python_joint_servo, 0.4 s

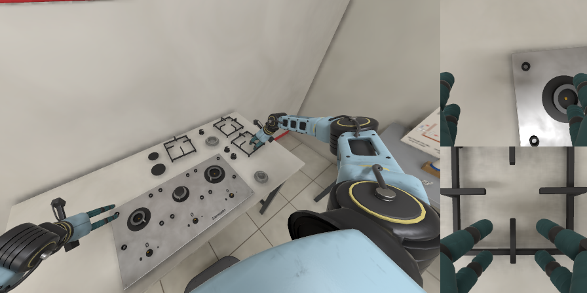R joints 67 66 -96 62 -76 43 -113, 536 -509 54, 33 8 -94, 22 -98 0, 42, tips 19 -28 132, 19 30 132, -19 31 132, -19 -31 132. L joints 16 66 -37 127 -143 70 -38, 461 269 135, 50 0 -87, 0 -100 0, 112, tips 19 66 131, 19 -66 131, -19 -66 131, -19 66 131. Torso joints 832. Base. Camera 123 -39 671, 59 -33 -74, -48 -87 0
right.servo_j([1.169, 1.152, -1.674, 1.079, -1.333, 0.752, -1.973])
right.gripper.move(0.042)
right.move_thumb(0.019, -0.028, 0.132)
right.move_index(0.019, 0.030, 0.132)
right.move_middle(-0.019, 0.031, 0.132)
right.move_ring(-0.019, -0.031, 0.132)
left.servo_j([0.271, 1.152, -0.638, 2.217, -2.501, 1.218, -0.656])
left.gripper.move(0.112)
left.move_thumb(0.019, 0.066, 0.131)
left.move_index(0.019, -0.066, 0.131)
left.move_middle(-0.019, -0.066, 0.131)
left.move_ring(-0.019, 0.066, 0.131)
torso.move(0.832)
base.move(0.000, 0.000, 0.000)

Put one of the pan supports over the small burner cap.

right.servo_j([1.140, 1.125, -1.670, 1.039, -1.315, 0.729, -1.997])
right.gripper.move(0.021)
right.move_thumb(0.019, -0.018, 0.131)
right.move_index(0.019, 0.019, 0.131)
right.move_middle(-0.019, 0.019, 0.130)
right.move_ring(-0.019, -0.019, 0.131)
left.servo_j([0.273, 1.149, -0.639, 2.215, -2.502, 1.220, -0.657])
